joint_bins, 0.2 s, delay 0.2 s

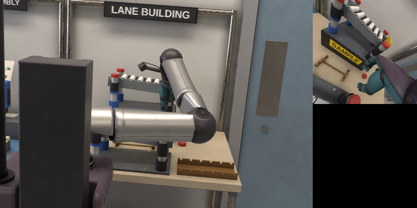R joints 76 90 114 91 -100 79 17, 567 -249 1029, -1 1 -100, 100 -5 -1, 45, tips 15 17 124, 23 76 125, 6 76 125, -10 40 66, -21 39 60. Torso joints 680. Camera -931 -210 1408, 97 -1 -23, 1 -100 7

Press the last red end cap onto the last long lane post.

120 137 125 105 123 118 110 119 128 128 128 128 128 128 128 128 128 128 128 128 128 128 128 132
